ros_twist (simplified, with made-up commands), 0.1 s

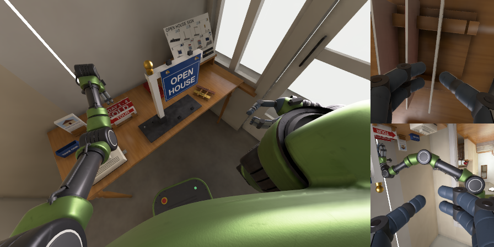R 248 -325 1076, 18 97 -16, -98 19 1, 16, tips 0 -17 145, 12 16 146, -12 16 146. L 772 253 826, -10 -4 -99, 92 37 -11, 18, tips 0 18 146, 12 -17 147, -12 -17 146. Base. Camera 98 -24 1420, 50 -18 -85, -34 -94 0

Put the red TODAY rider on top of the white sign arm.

right_twist: {linear: {x: 0.000, y: 0.000, z: 0.000}, angular: {x: 0.00, y: 0.00, z: 0.00}}
right_gripper: {position: 0.016}
right_thumb: {thumb_x: 0.000, thumb_y: 0.000, thumb_z: 0.000}
right_index: {index_x: 0.000, index_y: 0.000, index_z: 0.000}
right_middle: {middle_x: 0.000, middle_y: 0.000, middle_z: 0.000}
left_twist: {linear: {x: 0.002, y: -0.004, z: -0.027}, angular: {x: 0.00, y: 0.00, z: 0.00}}
left_gripper: {position: 0.018}
left_thumb: {thumb_x: 0.000, thumb_y: 0.000, thumb_z: 0.000}
left_index: {index_x: 0.000, index_y: 0.000, index_z: 0.000}
left_middle: {middle_x: 0.000, middle_y: 0.000, middle_z: 0.000}
cmd_vel: {linear: {x: 0.000, y: 0.000}, angular: {z: 0.00}}
